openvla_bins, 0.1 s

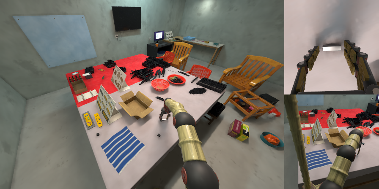R 254 282 1102, 0 76 65, -98 12 -14, 68. Base. Camera 973, 0 -75 -66

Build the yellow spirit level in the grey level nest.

128 128 128 129 128 128 130 128 128 128
